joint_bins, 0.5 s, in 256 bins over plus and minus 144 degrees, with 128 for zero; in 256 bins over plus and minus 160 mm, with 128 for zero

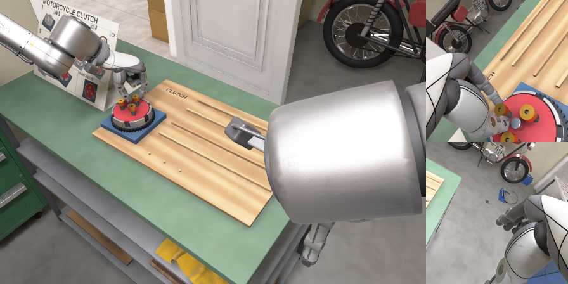R joints 82 93 -57 115 -93 75 -135, 535 -317 304, 0 0 -100, 100 0 0, 104, tips 9 -10 133, 25 112 135, 7 113 135, -11 113 131. L joints 87 86 -110 126 42 -40 77, 599 332 91, 0 0 -100, -99 16 0, 8, tips 16 -32 134, 17 -66 136, 7 -47 80, -11 -43 71. Torso joints 586. Camera 283 -392 659, 45 55 -71, 76 -65 -2

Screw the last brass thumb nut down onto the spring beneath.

128 128 128 128 128 128 128 255 128 128 128 128 128 128 128 128 128 128 128 128 128 129 127 127 130 132 122 0 133 92 110 135 160 108 128 128 124 128 128 125 128
